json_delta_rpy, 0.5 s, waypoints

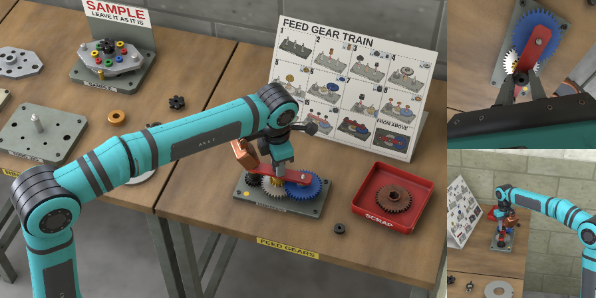R 559 -410 99, 0 0 -100, -78 -62 0, 27. Camera -524 -809 1565, 57 29 -77, 36 -93 -8

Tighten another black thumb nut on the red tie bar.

{"arm": {"position": {"x": 0.0, "y": 0.2, "z": 0.2}, "rotation": {"roll": -0.1, "pitch": 0.1, "yaw": -53.2}, "grip": 0.20}}
